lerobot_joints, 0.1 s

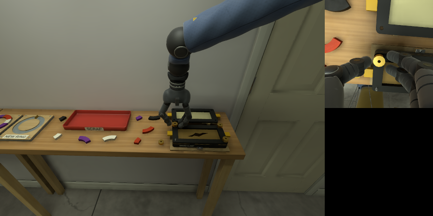R joints 129 18 -127 112 -55 26 -91, 690 -38 950, -1 1 -100, 2 -100 -1, 29, tips 0 -26 176, 15 25 178, -15 25 178. Torso joints 581. Base. Head 2 35. Camera 144 -1 1414, 82 3 -58, 3 -100 0
{"j1.pos": 128.5, "j2.pos": 18.5, "j3.pos": -127.4, "j4.pos": 112.4, "j5.pos": -54.8, "j6.pos": 25.6, "j7.pos": -91.5, "grip.pos": 19, "thumb_x.pos": 0.0, "thumb_y.pos": -26.3, "thumb_z.pos": 176.3, "index_x.pos": 15.2, "index_y.pos": 24.9, "index_z.pos": 178.1, "middle_x.pos": -15.2, "middle_y.pos": 25.0, "middle_z.pos": 178.1, "t1.pos": 581.0, "forward.pos": 0.0, "left.pos": 0.0, "turn_left.pos": 0.0, "pan.pos": 2.0, "tilt.pos": 35.1}

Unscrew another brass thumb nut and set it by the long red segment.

{"j1.pos": 126.9, "j2.pos": 19.4, "j3.pos": -124.9, "j4.pos": 112.1, "j5.pos": -57.8, "j6.pos": 24.9, "j7.pos": -67.8, "grip.pos": 18, "thumb_x.pos": 0.0, "thumb_y.pos": -26.2, "thumb_z.pos": 176.6, "index_x.pos": 15.2, "index_y.pos": 24.1, "index_z.pos": 177.9, "middle_x.pos": -15.2, "middle_y.pos": 24.6, "middle_z.pos": 178.1, "t1.pos": 579.8, "forward.pos": 0.1, "left.pos": -0.1, "turn_left.pos": 0.0, "pan.pos": 1.9, "tilt.pos": 35.1}
